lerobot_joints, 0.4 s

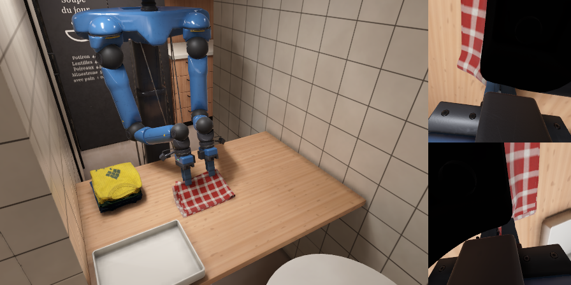R joints -25 10 105 -10 -98 -70, 522 -52 71, 33 -4 -94, 94 4 33, 11. L joints -21 8 108 -6 -97 -68, 516 67 72, 33 -3 -94, -94 -3 -33, 5. Torso joints 667. Base. Camera 1379 -391 829, -75 41 -52, 47 88 1
{"right_j1.pos": -25.0, "right_j2.pos": 10.4, "right_j3.pos": 104.7, "right_j4.pos": -10.0, "right_j5.pos": -98.1, "right_j6.pos": -70.0, "right_grip.pos": 12, "left_j1.pos": -21.5, "left_j2.pos": 7.9, "left_j3.pos": 108.1, "left_j4.pos": -5.6, "left_j5.pos": -97.1, "left_j6.pos": -68.4, "left_grip.pos": 6, "t1.pos": 667.1, "forward.pos": 0.0, "left.pos": 0.0, "turn_left.pos": 0.0}

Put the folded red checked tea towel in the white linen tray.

{"right_j1.pos": -25.3, "right_j2.pos": 10.4, "right_j3.pos": 105.1, "right_j4.pos": -10.7, "right_j5.pos": -98.2, "right_j6.pos": -69.9, "right_grip.pos": 0, "left_j1.pos": -21.5, "left_j2.pos": 7.6, "left_j3.pos": 108.9, "left_j4.pos": -5.7, "left_j5.pos": -96.7, "left_j6.pos": -68.5, "left_grip.pos": 5, "t1.pos": 667.1, "forward.pos": 0.3, "left.pos": 0.0, "turn_left.pos": 0.0}
